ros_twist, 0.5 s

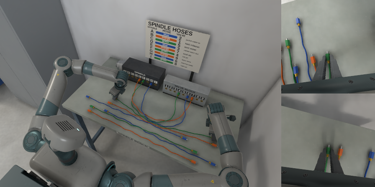R 570 -570 16, 2 -25 -97, -100 -8 0, 15. L 590 127 16, 6 34 -94, 98 -17 0, 14. Base. Camera -85 -398 1006, 60 29 -75, 43 -90 0

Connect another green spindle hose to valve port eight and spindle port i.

right_twist: {linear: {x: 0.032, y: 0.030, z: 0.101}, angular: {x: 0.00, y: 0.01, z: 0.27}}
right_gripper: {position: 0.000}
left_twist: {linear: {x: 0.031, y: -0.040, z: 0.101}, angular: {x: 0.00, y: 0.00, z: -0.27}}
left_gripper: {position: 0.000}
cmd_vel: {linear: {x: 0.000, y: 0.000}, angular: {z: 0.000}}
